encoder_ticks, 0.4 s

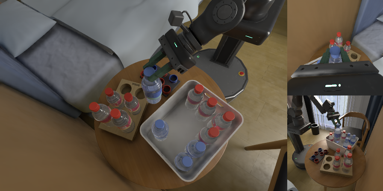R joints 7 38 94 -102 26 -59, 709 -166 1076, 67 -51 -54, -61 -79 0, 34. Torso joints 483. Camera 899 -9 1450, -28 -32 -90, -54 83 -12
2133,2483,3122,882,2339,1382,34,483

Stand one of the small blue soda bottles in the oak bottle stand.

2218,2512,3069,953,2358,1326,31,483
